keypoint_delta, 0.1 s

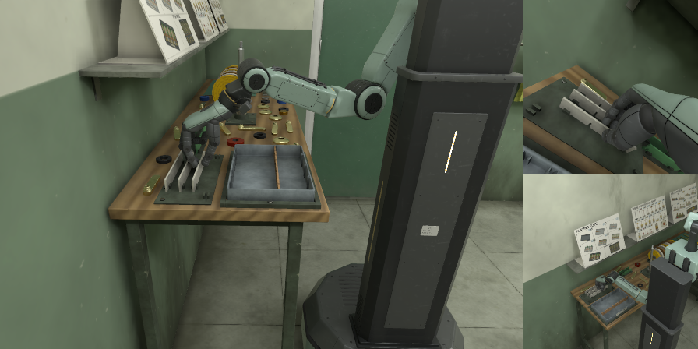R -159 370 872, -8 100 -1, -100 -8 -1, 7, tips 19 43 149, 31 68 150, 8 70 150, -13 49 79. Base. Camera 407, 1 43 90, 100 -2 0

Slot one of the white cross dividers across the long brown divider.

R499503501496500499509502499t500505500i500494500m500495500r500500500 B500500500
